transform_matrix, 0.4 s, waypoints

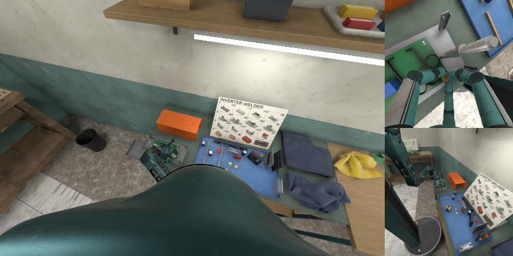R 357 187 42, 11 -42 -90, -93 -36 6, 11, tips 0 -18 152, 4 2 145, -16 9 151. Base. Camera 97 13 852, 53 10 -84, 19 -98 0
matrix: 0.352 -0.930 0.111 0.357 -0.830 -0.364 -0.423 0.187 0.434 0.056 -0.899 0.042; gripper: 0.011; thumb: 0.000 -0.018 0.152; index: 0.004 0.002 0.145; middle: -0.016 0.009 0.151
base: 0.000 0.000 0.000

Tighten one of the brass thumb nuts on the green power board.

matrix: 0.239 -0.969 0.056 0.357 -0.871 -0.240 -0.428 0.188 0.429 0.053 -0.902 0.041; gripper: 0.009; thumb: 0.000 0.006 0.138; index: -0.013 -0.008 0.133; middle: 0.011 -0.007 0.132
